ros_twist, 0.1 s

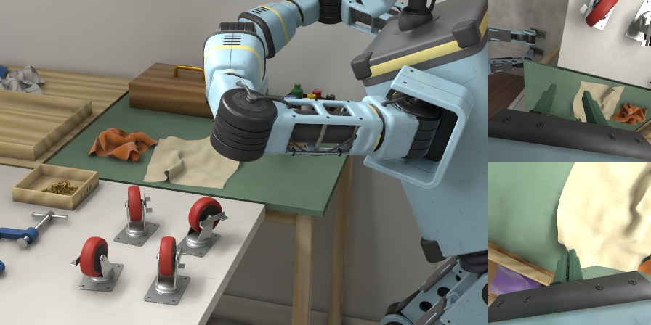R 558 -94 913, 0 1 -100, 77 64 1, 2. L 420 172 1054, 3 -17 -99, 99 11 1, 50. Base. Camera -161 1634 1748, 33 -84 -44, -93 -37 1

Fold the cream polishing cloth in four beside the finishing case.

right_twist: {linear: {x: -0.016, y: -0.026, z: -0.002}, angular: {x: 0.01, y: -0.01, z: 0.06}}
right_gripper: {position: 0.000}
left_twist: {linear: {x: 0.000, y: 0.000, z: 0.000}, angular: {x: 0.00, y: 0.00, z: 0.00}}
left_gripper: {position: 0.050}
cmd_vel: {linear: {x: 0.000, y: 0.000}, angular: {z: 0.00}}
